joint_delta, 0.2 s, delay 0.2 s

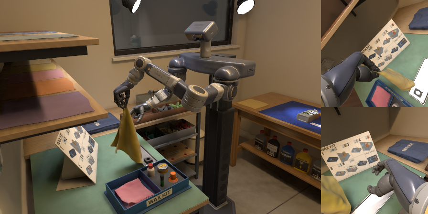R joints 100 47 -127 139 -15 -72 125, 417 -214 1000, 64 42 -64, 55 -84 0, 42, tips 15 18 124, 23 76 125, 6 75 125, -10 40 66, -21 39 60. L joints 15 99 -67 77 74 -82 31, 553 -27 1185, 0 0 -100, -85 52 0, 0, tips 13 -39 126, 25 -47 125, 7 -50 125, -10 -43 56, -22 -42 51. Torso joints 616. Base. Camera 955 988 1576, -49 -80 -35, -85 53 -3

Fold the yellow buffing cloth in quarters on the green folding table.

R500500500500500500500501t500500500i500500500m500500500r500500500l501500499 Lt504473489i495509496m498510495r500500500l501501500 B500500500
